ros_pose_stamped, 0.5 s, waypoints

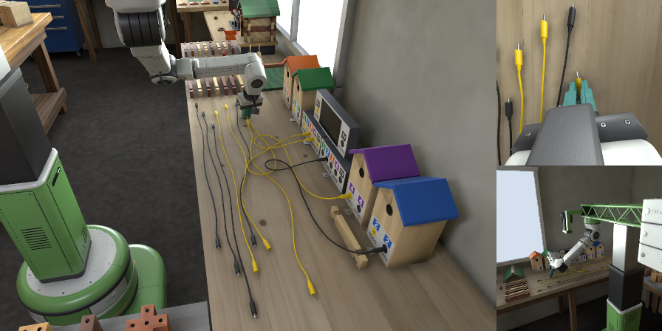R 660 336 17, -9 41 -91, 98 21 0, 10. Base. Camera 422 -940 712, 15 79 -60, 98 -19 0
pose: {position: {x: 0.6602, y: 0.3357, z: 0.0167}, orientation: {x: -0.614, y: -0.760, z: -0.134, w: 0.166}}
gripper: {position: 0.0104}
base: {forward: 0.0000, left: 0.0000, turn_left: 0.000}

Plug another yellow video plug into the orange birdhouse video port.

pose: {position: {x: 0.6625, y: 0.3382, z: 0.0393}, orientation: {x: -0.642, y: -0.735, z: -0.144, w: 0.163}}
gripper: {position: 0.0003}
base: {forward: -0.0001, left: 0.0000, turn_left: 0.000}
